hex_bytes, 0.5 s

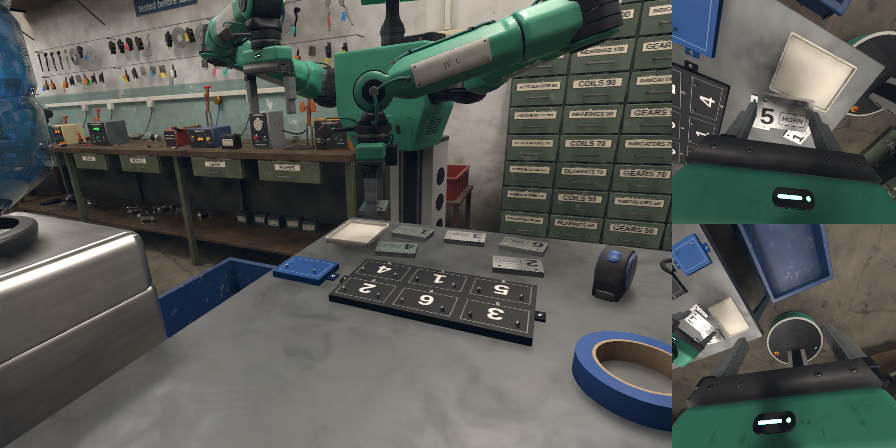R -142 20 888, 0 100 0, -77 0 64, 110. L 65 205 729, 0 100 0, 24 0 97, 75. Camera 289, -2 32 95, 100 5 0

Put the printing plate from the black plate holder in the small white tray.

800800800800800800000A0C9B992680680CAB0699
